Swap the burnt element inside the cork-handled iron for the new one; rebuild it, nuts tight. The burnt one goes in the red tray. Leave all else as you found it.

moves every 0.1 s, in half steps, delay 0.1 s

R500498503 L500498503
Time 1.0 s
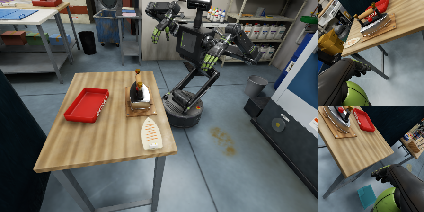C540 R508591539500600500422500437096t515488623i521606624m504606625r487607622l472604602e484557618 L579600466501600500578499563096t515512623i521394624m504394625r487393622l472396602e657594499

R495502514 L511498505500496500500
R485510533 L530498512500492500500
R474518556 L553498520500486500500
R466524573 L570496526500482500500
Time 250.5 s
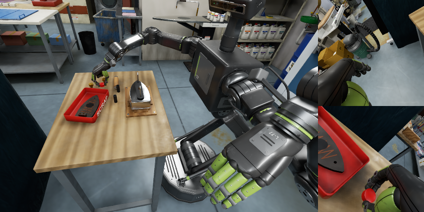C540 R420629444500600500402500479021t515530624i524565625m506566625r490542556l478542551e490576512 L539577289500600500589500546096t515512623i521394624m504394625r487393622l472396602e603589289

R514444497
R537432488
R560438478
R577450469
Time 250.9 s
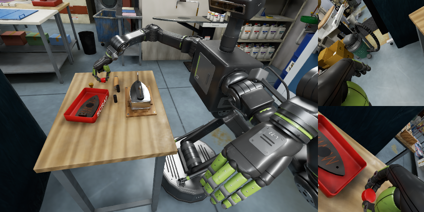C540 R427617441499600500402499479021t515530624i524565625m506566625r490542556l478542551e491571514 L539577289500600500589500546096t515512623i521394624m504394625r487393622l472396602e603589289

R586462466499500499500e507474507
R587470465
R587472465
R588472463499500499500
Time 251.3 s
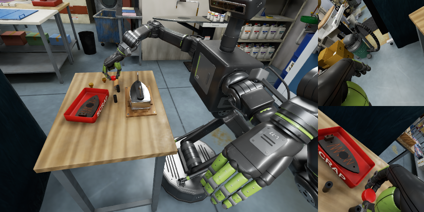C540 R446610433499600499402499479021t515530624i524565625m506566625r490542556l478542551e492566514 L539577289500600500589500546096t515512623i521394624m504394625r487393622l472396602e603589289

R590472465
R588470463
R588472463t503518494r500501499
R587482465497500497500
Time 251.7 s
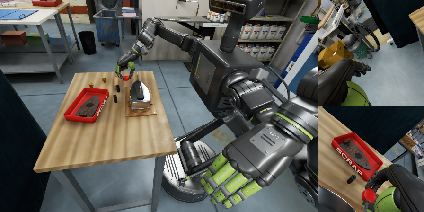C540 R465604425499600499402499480021t515530624i524565625m506566625r490543556l478542551e490561509 L539577289500600500589500546096t515512623i521394624m504394625r487393622l472396602e603589289

R584498467e488474463
R560524478e487492468
R531542488
R511534497
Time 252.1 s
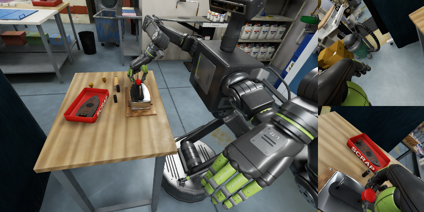C540 R479608420500600497402500480021t515530624i524565625m506566624r490543556l478542551e487560502 L539577288500600500589500546096t515512623i521394624m504394625r487393622l472396602e603589289

hold
hold
R501498501
hold
R499502501
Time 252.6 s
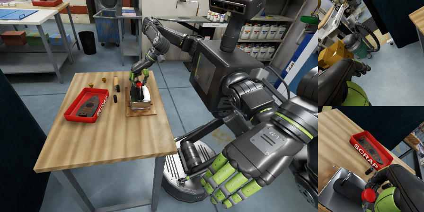C540 R479610420501600497402500480021t515530624i524565625m506566624r490543556l478542551e486561502 L539577289500600500589500546096t515512623i521394624m504394625r487393622l472396602e603589289

R497506503501500501500
hold
hold
hold
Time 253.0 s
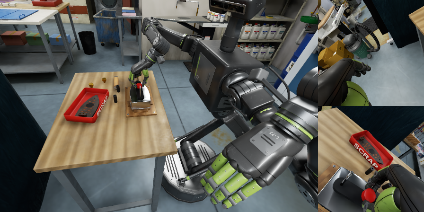C540 R479611420500600498402500480021t515530624i524565625m506566624r490543556l478542551e486561502 L539577289500600500589500546096t515512623i521394624m504394625r487393622l472396602e603589289

R500504503500498500500
R500508503499498501500
R500508503
R500508503
R500510503
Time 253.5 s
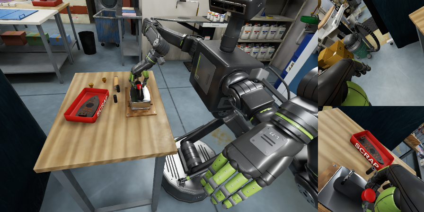C540 R479612420499600498402499479021t515530624i524565625m506566624r490543556l478542551e486562502 L539577289500600500589500546096t515512623i521394624m504394625r487393622l472396602e603589289

R500510503
R500506503
hold
hold
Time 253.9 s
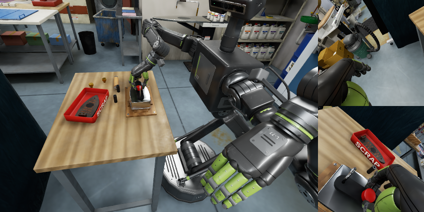C540 R479614420499600497402499479021t515530624i524565625m506566624r490543556l478542551e486563502 L539577289500600500589500546096t515512623i521394624m504394625r487393622l472396602e603589289

hold
hold
hold
R500500503t501518495
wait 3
R499500501
R499502501
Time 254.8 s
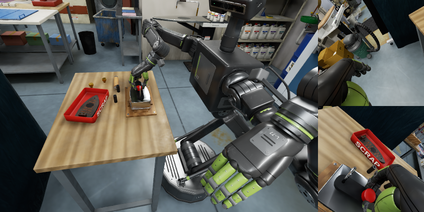C540 R479614420499600497402499479021t515529624i524564625m506566624r490543556l478542551e486563503 L539577289500600500589500546096t515512623i521394624m504394625r487393622l472396602e603589289

R500502503
hold
R500502503
hold
Rt502514496i499493498m500493498
Rt500505499i500498499m500497499
Rt500499500i500501500m500501500
Rt500497500i500503500m500503500
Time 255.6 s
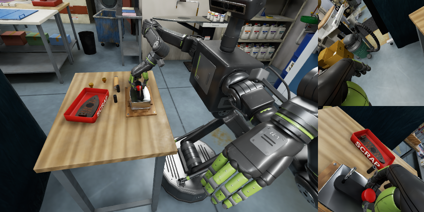C540 R478614420499600497402499479023t515528624i524565625m506567625r490543556l478542551e486564503 L539577289500600500589500546096t515512623i521394624m504394625r487393622l472396602e603589289

Rt500495500i500505500m500505500
Rt500489500i500510500m500511500r500498504l501498503
Rt500491500m500507500l500499503
Rr500498507l500499504
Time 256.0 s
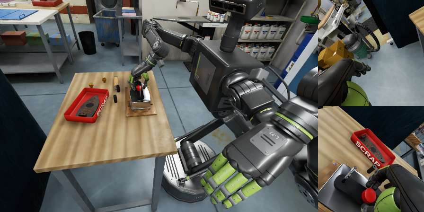C540 R478615420499600498402499479042t515519624i524575625m506577625r490541559l478541553e486564503 L539577289500600500589500546096t515512623i521394624m504394625r487393622l472396602e603589289

Rr500500504l500499502
Rr500500504l500500502
Ri499500500l501498503
Rr500500502
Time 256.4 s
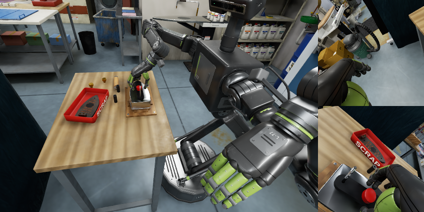C540 R478615420499600498402499479045t515517624i524576625m506577625r490541564l478540557e486564503 L539577289500600500589500546096t515512623i521394624m504394625r487393622l472396602e603589289

Rl501499503
Rr500499501
Rr500499501
R500494503
R500476503
R500452503
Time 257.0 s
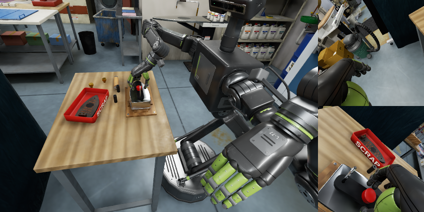C540 R479614420499600498402499479045t515517624i523576625m506577625r490540566l479539560e486563503 L539577289500600500589500546096t515512623i521394624m504394625r487393622l472396602e603589289

R501428501
R501412501
R497406503
R489414509
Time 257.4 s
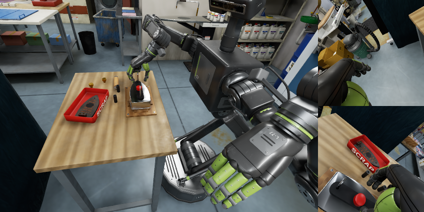C540 R479598420499600498402499479045t515517624i523576625m506577625r490540566l479539560e489554503 L539577289500600500589500546096t515512623i521394624m504394625r487393622l472396602e603589289

R465456522501500499500
R440502536
R429538542
R430554544501500501500e511538538
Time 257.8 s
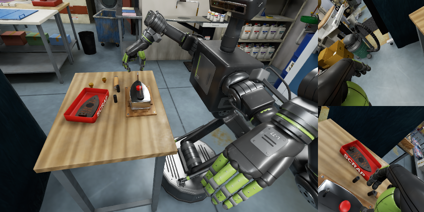C540 R469592425500600498402500479045t515517624i523576625m506577625r490540566l479539560e491557510 L539577288500600500589500546096t515512623i521394624m504394625r487393622l472396602e603589289

R433558541
R436556538501500501500
R436558538
R438558538
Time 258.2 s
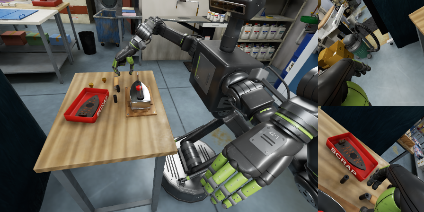C540 R455604433500600499402500479045t515517624i523576625m506577625r490540566l479539560e493565516 L539577289500600500589500546096t515512623i521394624m504394625r487393622l472396602e603589289

R450556532500500500500
R466550523
R485530513501500501500
hold
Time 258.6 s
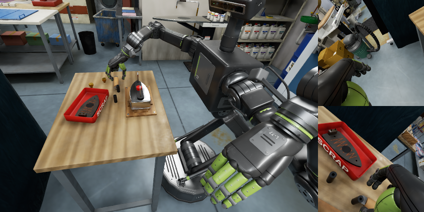C540 R445616439500600500402500479045t515517624i523576625m506577625r490540566l479539560e494571518 L539577289500600500589500546096t515512623i521394624m504394625r487393622l472396602e603589289

hold
hold
hold
hold
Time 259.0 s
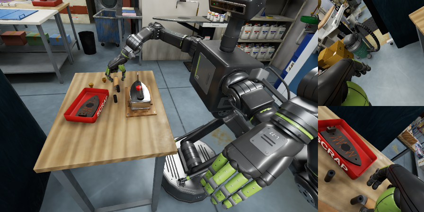C540 R445616439500600500402500479045t515517624i523576625m506577625r490540566l479539560e494571518 L539577289500600500589500546096t515512623i521394624m504394625r487393622l472396602e603589289

R500512500t500505500i500496500m500496500
R500524500
R501530501i500496500m500496500
R501528501t500501500i500500501m500500501
R500526503t501507499i500497500m500497500r500500499l500501499
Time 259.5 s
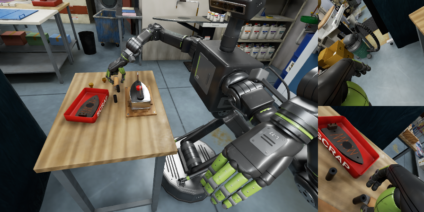C540 R445621439500600500402500479036t515521624i523572625m506572625r490540566l479539560e494573518 L539577289500600500589500546096t515512623i521394624m504394625r487393622l472396602e603589289

R500524503t500503500i500499500m500499500r500501500l500501500
R500520503t501510498i500494498m500494498r500500498l500500498
R501516501t500501500i500498500m500498500r500500501l500499500
R501508501t500496501i500501501m500500501l500500501
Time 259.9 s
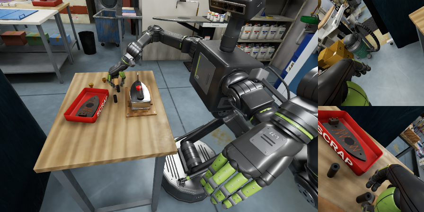C540 R445627439500600500402500479025t516529623i523568624m506569624r490540565l479539558e493575518 L539577289500600500589500546096t515512623i521394624m504394625r487393622l472396602e603589289

Rm500502501
hold
Rt500499500
Rt500506500i500494500m500495500
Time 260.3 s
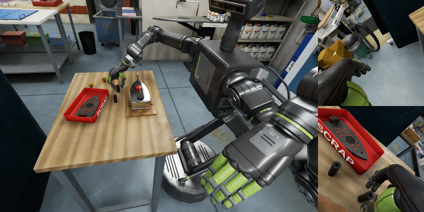C540 R445627439500600500402500479032t515523624i523570626m506570625r490540566l479539560e493575518 L539577289500600500589500546096t515512623i521394624m504394625r487393622l472396602e603589289

hold
Ri500493500m500495500
Rt500504500i500493500m500495500
Rt500504500i500494500m500495500
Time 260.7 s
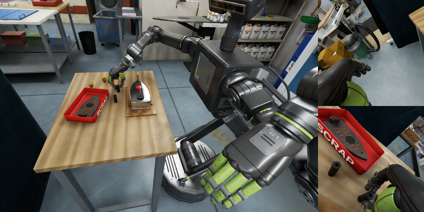C540 R445627439500600500402500479018t515530624i523562626m506564625r490540566l479539560e493575518 L539577289500600500589500546096t515512623i521394624m504394625r487393622l472396602e603589289

Rt500504500i500493499m500495500
Rt500504500i500493499m500495500
R500500503t499500500i500497500m500495500
Rt500505498i500499499m500499499r500500499
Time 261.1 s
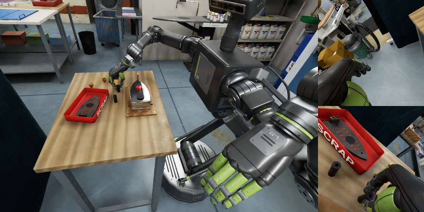C540 R445627439500600500402500479011t515531625i524556626m506559626r490540566l479539560e493575518 L539577289500600500589500546096t515512623i521394624m504394625r487393622l472396602e603589289

Rt501511497i499497498m500498498r500500497l500500498
Rt501512496i499496498m500497498l501500497
Rt501510497r500500497
Rm499495498r500500497l501501497
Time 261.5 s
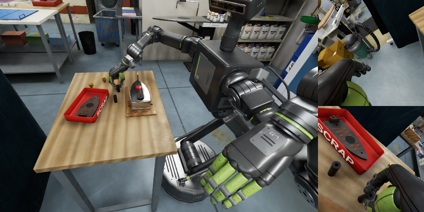C540 R445627439500600500402500479010t515534624i524557625m507559625r490540563l479539557e494575518 L539577289500600500589500546096t515512623i521394624m504394625r487393622l472396602e603589289

Ri499494499r500500497
Rr500500497l500500498
Ri499494498r500500497l500500498
R500492500
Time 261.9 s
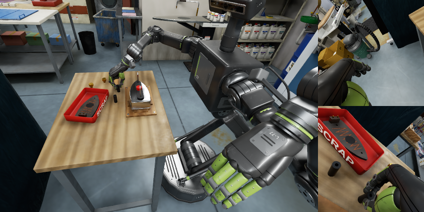C540 R445627439500600500402500479009t515534624i524556626m506559625r490540560l479540554e494575518 L539577289500600500589500546096t515512623i521394624m504394625r487393622l472396602e603589289

R500484500r500501497l500501498
R500476503
R500474503t501510497l500501498
R501482501i498494498m500495498r499501499
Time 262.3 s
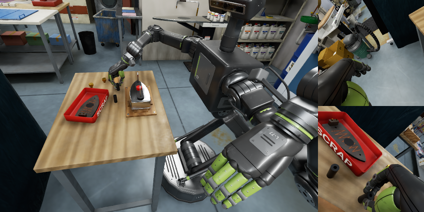C540 R445623439500600500402500479009t515534624i524556625m506559625r491541557l479541552e494574518 L539577289500600500589500546096t515512623i521394624m504394625r487393622l472396602e603589289

Rl500501499
Rt502511497r499502499
R500498503
R500494503
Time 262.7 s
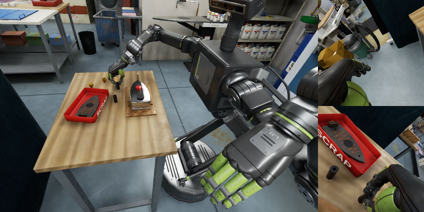C540 R445622439500600500402500479009t516534624i524556626m506559625r490543556l478542551e494573518 L539577289500600500589500546096t515512623i521394624m504394625r487393622l472396602e603589289

R503470503t501511497
R507446501i498493497e503470500
R524426498499500501500
R542420496t501512496m500494497
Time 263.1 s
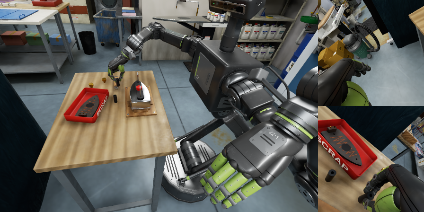C540 R447612439499600500402499479009t515534624i523556625m506559625r490543556l478542551e494568519 L539577289500600500589500546096t515512623i521394624m504394625r487393622l472396602e603589289

R555420495
R564424495499502501500t502513496i499492497
R566428495
R566430495500500500500
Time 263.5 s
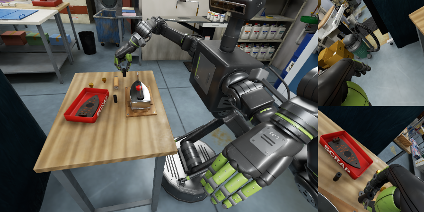C540 R460596437498600499402498480009t515534624i524556625m506558625r490543556l478542551e496561519 L539577289500600500589500546096t515512623i521394624m504394625r487393622l472396602e603589289

R568432493
R568440493499500501500
R552480495
R531522497e501496499
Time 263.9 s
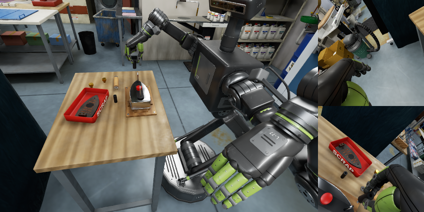C540 R474585436496600499402496480009t515534624i524556625m506558625r490543556l478542551e497554518 L539577288500600500589500546096t515512623i521394624m504394625r487393622l472396602e603589289

R511526500
R503510503
hold
hold
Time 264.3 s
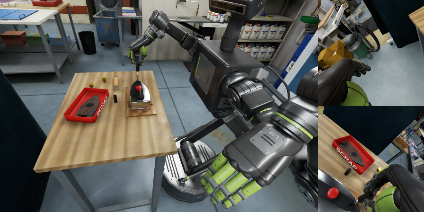C540 R475589436497600499402497480009t515534624i524556625m506558625r490543556l478542551e498555518 L539576289500600500589500546096t515512623i521394624m504394625r487393622l472396602e603589289

R499504501503498500500
R499510501506498500500
R499512501506500500500
R499512501
R499512501
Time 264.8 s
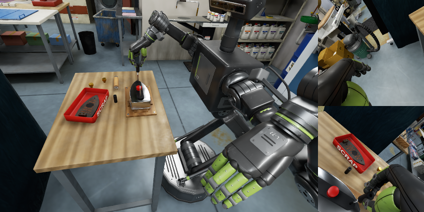C540 R475591436497600502402497479009t515534624i524556625m506558625r490543556l478542551e496555517 L539577289500600500589500546096t515512623i521394624m504394625r487393622l472396602e603589289

R500512503
R500508503
R500502503
hold
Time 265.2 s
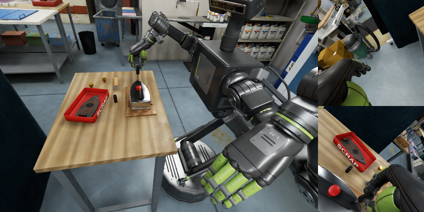C540 R475593436497600502402498479009t515534624i524556625m506558625r490543556l478542551e496556517 L539577289500600500589500546096t515512623i521394624m504394625r487393622l472396602e603589289

hold
R500518503
R500538503
R500548503
R499544501
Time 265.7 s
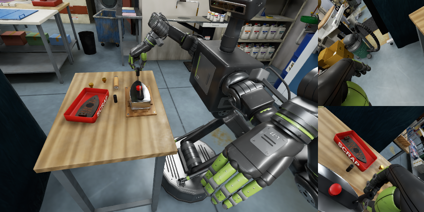C540 R475599436497600502402498479009t515534624i524556625m506558625r490543556l478542551e495559517 L539577289500600500589500546096t515512623i521394624m504394625r487393622l472396602e603589289

R499534501
R501524501
R501516501
R500514503
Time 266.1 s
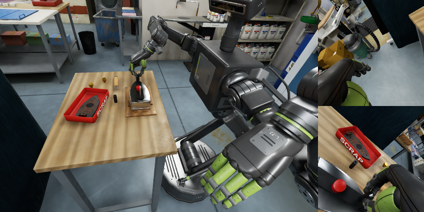C540 R475606435497600502402497479009t515534624i524556625m506558625r490543556l478542551e495562517 L539577289500600500589500546096t515512623i521394624m504394625r487393622l472396602e603589289

R500508503
hold
hold
Rt501507498i499496499m500497499
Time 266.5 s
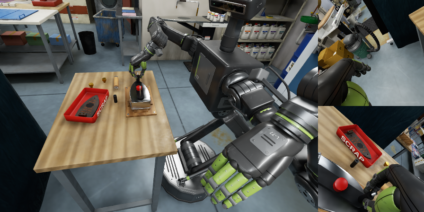C540 R475607436497600502402497479009t515534624i524556625m506558625r490543556l478542551e495563518 L539577289500600500589500546096t515512623i521394624m504394625r487393622l472396602e603589289

Rt500499500i500499500m500499500
Rt500498500i500502500m500502500
Rt500496500i500504500m500504500
Rt500490500i500513500m500511500r500499502l500499501
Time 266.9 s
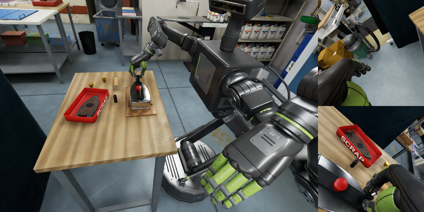C540 R475607436497600502402497479014t515531624i524558625m506561625r490543556l478542551e495563518 L539577289500600500589500546096t515512623i521394624m504394625r487393622l472396602e603589289

Ri500513500m500511500r501497503l501498505
Rt500495500i500509500m500506500r500498506l500499503
Ri500503500r500499504l501499505
Rl501499504
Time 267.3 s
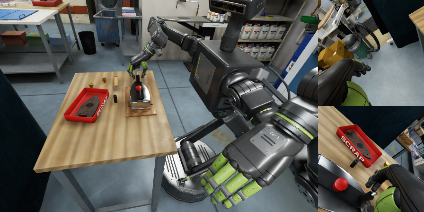C540 R475607436497600502402497479033t515523624i524571626m506570625r490540561l478540555e495563517 L539577289500600500589500546096t515512623i521394624m504394625r487393622l472396602e603589289

Rr500500502
Rr500500502l500500502
Rr500500502
Rr500500502l500500501
Rr500500502
Rr500500502
R500484503
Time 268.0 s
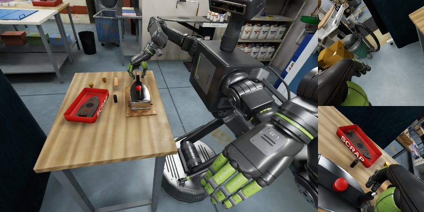C540 R475607436497600502402497479033t515523624i524571626m506570625r490540565l478539559e495563517 L539577289500600500589500546096t515512623i521394624m504394625r487393622l472396602e603589289

R500458503
R496432499
R489414495e505456489
R471440481
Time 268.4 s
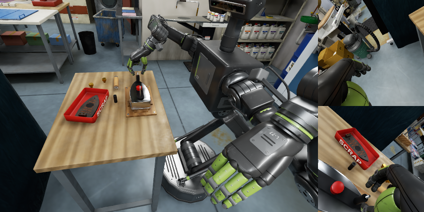C540 R474597435497600502402497479033t515523624i524571626m506570625r490540566l478539559e496556516 L539577289500600500589500546096t515512623i521394624m504394625r487393622l472396602e603589289

R447498466499500499500
R431546456
R429564456499500499500
R431570456499500499500
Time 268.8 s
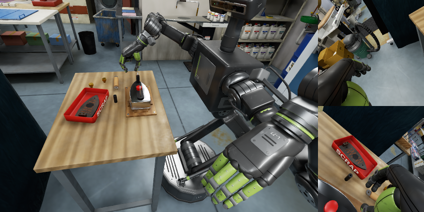C540 R463598427498600502402499479032t515523624i524571626m506570625r490540566l478539559e490559508 L539577288500600500589500546096t515512623i521394624m504394625r487393622l472396602e603589289

R433570454499500499500
R437566459
R449558467497500500500
R466542478
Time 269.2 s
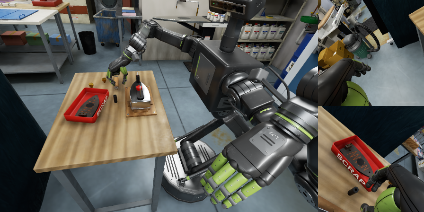C540 R449612417500600501402500479032t515523624i524571626m506570625r490540566l478539559e484566499 L539577288500600500589500546096t515512623i521394624m504394625r487393622l472396602e603589289

R484520490
R497504500
hold
hold
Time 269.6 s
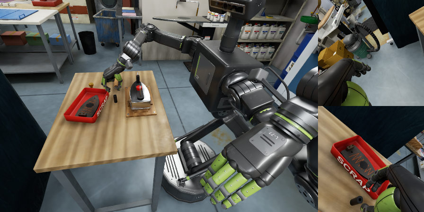C540 R446616415500600500402500479032t515523624i524571626m506570625r490540566l478539559e483568497 L539577289500600500589500546096t515512623i521394624m504394625r487393622l472396602e603589289

hold
R501520501
R504542501
R504544501
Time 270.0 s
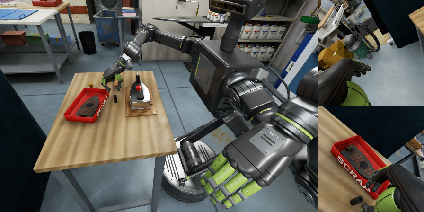C540 R446619415500600500402500479032t515523624i524571626m506570625r490540566l478539559e483570497 L539577288500600500589500546096t515512623i521394624m504394625r487393622l472396602e603589289

R501536501
R501526501
R501518501
hold
